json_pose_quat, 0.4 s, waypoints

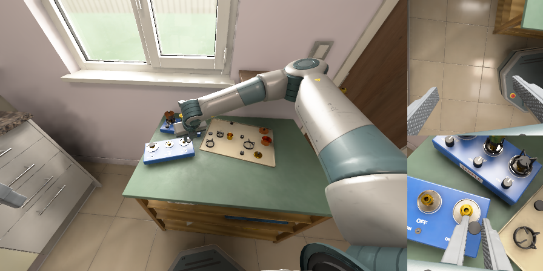R 631 -18 868, 44 8 -89, 19 -98 0, 22. L 331 467 1025, 0 0 -100, 0 -100 0, 128. Base. Head -10 43. Camera 136 -12 1356, 72 -12 -69, -17 -99 0
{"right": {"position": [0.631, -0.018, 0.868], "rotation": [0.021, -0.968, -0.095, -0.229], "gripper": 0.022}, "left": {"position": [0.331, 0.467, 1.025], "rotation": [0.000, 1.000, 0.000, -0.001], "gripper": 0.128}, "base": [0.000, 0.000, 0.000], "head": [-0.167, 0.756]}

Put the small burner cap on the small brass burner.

{"right": {"position": [0.652, 0.079, 0.870], "rotation": [0.024, -0.968, -0.095, -0.232], "gripper": 0.000}}
